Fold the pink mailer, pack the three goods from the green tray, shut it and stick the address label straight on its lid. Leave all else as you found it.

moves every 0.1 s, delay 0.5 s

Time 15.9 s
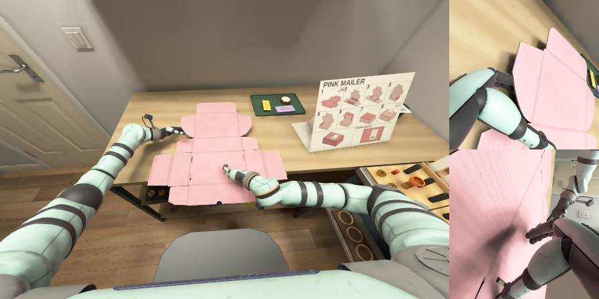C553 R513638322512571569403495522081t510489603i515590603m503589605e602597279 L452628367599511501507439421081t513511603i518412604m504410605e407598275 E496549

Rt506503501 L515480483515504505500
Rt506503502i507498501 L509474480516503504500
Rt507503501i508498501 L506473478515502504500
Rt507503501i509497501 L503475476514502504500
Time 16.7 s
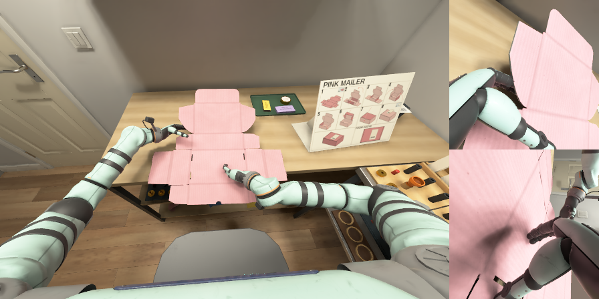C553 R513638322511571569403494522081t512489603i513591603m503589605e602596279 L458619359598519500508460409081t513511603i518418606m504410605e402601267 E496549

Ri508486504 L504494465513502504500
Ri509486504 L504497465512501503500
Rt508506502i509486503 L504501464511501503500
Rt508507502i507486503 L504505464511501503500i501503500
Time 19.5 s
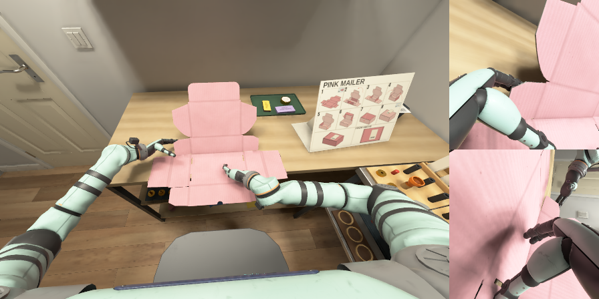C553 R513638322512571569403494522081t512489603i518587605m503589605e602596279 L448626341596528497507466406081t513511603i518410604m504410605e392603249 E496549

L502499501
Rt512509502
Ri503486503
Rt512510502 L501499500
L500498500495499500500
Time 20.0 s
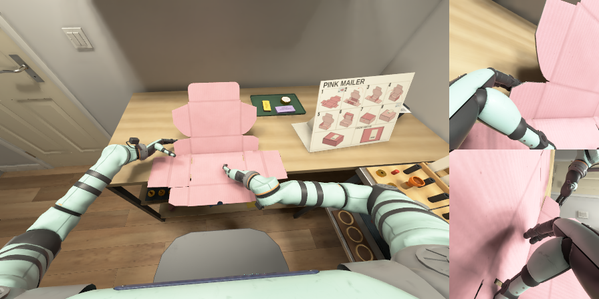C553 R513638322512571569403495522081t512489603i518588605m503589605e602596279 L448626341596529497507466406081t513511603i518411604m504410605e392603249 E496549

L499497501487499500500
L499495500484499500500
L498494498486500502500
Ri502486503 L499493494491503505500
L502491488498506510500
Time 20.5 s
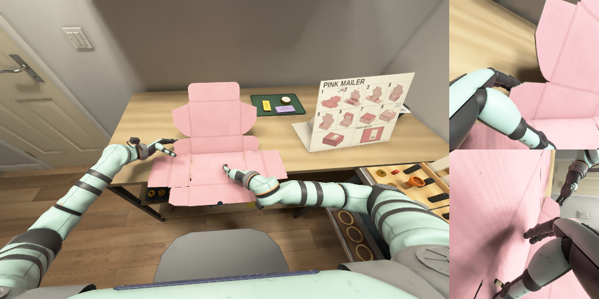C553 R513638323512571569403495522081t512489603i518587605m503589605e602596279 L448626341596529497507466406081t513511603i517411604m504410605e392603249 E496549

Rt513511503 L505490485503508514500
L506490484505508515500
L508491485506508515500
L510492486506509516500
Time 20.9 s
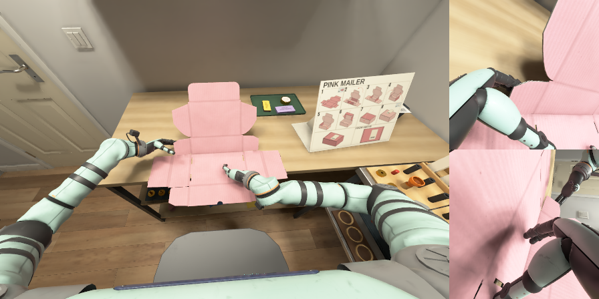C553 R513638322512571569403495522081t512489603i518587605m503589605e602596279 L448625341596528492508448415081t513511603i518411604m504410605e388596253 E496549

Rt513511503 L511494487506508516500
L511495489507507516500
L512495491507507516500i501502501e502497508
L513496493507506516500e504499510
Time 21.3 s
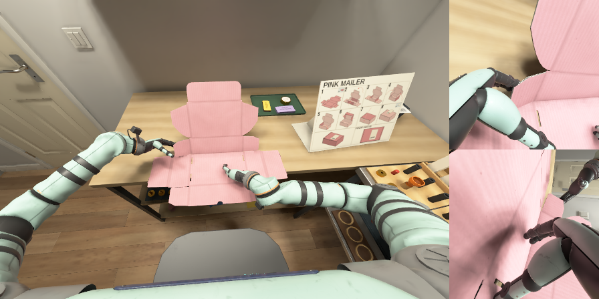C553 R513638322512571569403495522081t512489603i517587605m503589605e602596279 L449622335588545484509451413081t513511603i517410604m504410605e382589254 E496549

L514497493508506516500
L516498494508505516500
L517499495507504516500i501502501
Ri503487503 L518500496507504517500
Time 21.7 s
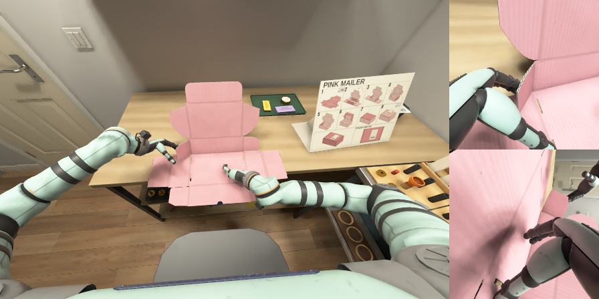C553 R513638322512571569403495522081t512490603i517587605m503589605e602596279 L452620329571567480510462408081t513511603i517410604m504410605e380584256 E496549

L519500499508504517500i501502501
L522501501508503516500
Rt513510502 L524504505508502516500
L526507509509502517500
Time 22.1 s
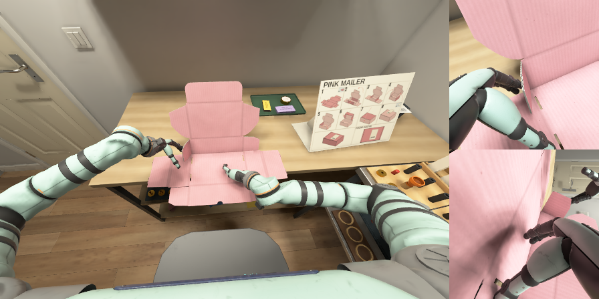C553 R513638322512571569403495522081t512490603i517587605m503589605e602596279 L457620326551585484510475404081t513511603i518410604m504410605e382583261 E496549

Rt514510502 L516501506
L496489497498500497500
L481477492494499489500i500499500
L477468493493499487500
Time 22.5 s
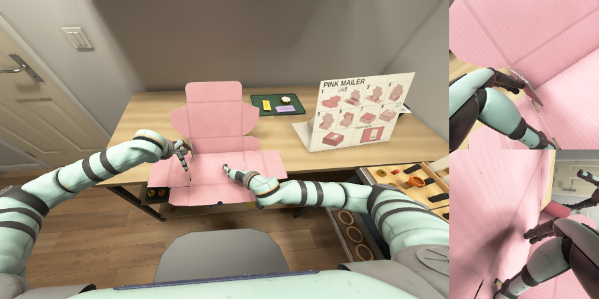C553 R513638322512571569403495522081t512490603i517587605m503589605e602596279 L464621326527596492510489401081t513511603i518412605m504410605e390585270 E496549

Ri504487502 L482472496494500490500
L492485498497500495500i500498499
hold
hold
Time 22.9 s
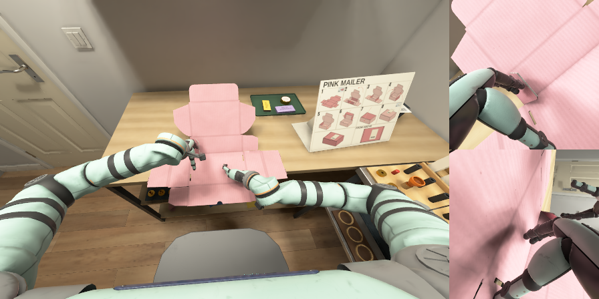C553 R512638322512571569403496522081t512490603i517586605m503589605e601596279 L469621327515599498510496401081t513511603i518413605m504410605e396586276 E496549

hold
hold
hold
hold
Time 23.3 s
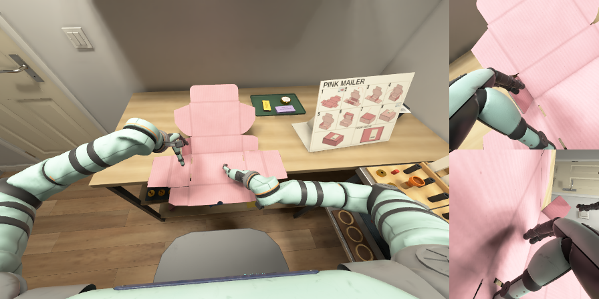C553 R513638323512571569403495522081t513489603i518586605m503589605e602596280 L462611325529595491509488401081t513511603i518413605m504410605e387579271 E496549

Rt513510503
Rt512510503
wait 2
R502503501e499501495 L501495501e500494500
R502496501e498501486 L501488500e499483500
R502487501e497497480 L501481499e499474499
